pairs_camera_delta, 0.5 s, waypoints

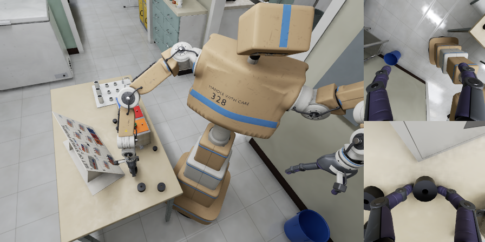R -281 281 1121, -10 62 78, -29 -76 58, 46, tips 0 -31 146, 0 32 146. L 430 199 639, -10 62 78, -90 -39 20, 126, tips 0 74 146, 0 -74 147. Base. Camera 1093, 10 -62 -78

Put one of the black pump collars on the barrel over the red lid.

R: position x=-1 y=-3 z=-3 rotation rx=+0.0 ry=+0.0 rz=+0.1 grip=-23 thumb thumb_x=+0 thumb_y=+25 thumb_z=-8 index index_x=+0 index_y=-34 index_z=-12 | L: position x=+0 y=+0 z=+0 rotation rx=+0.0 ry=+0.0 rz=+0.0 thumb thumb_x=+0 thumb_y=+0 thumb_z=+0 | base forward=+0 left=+0 turn_left=+0.0
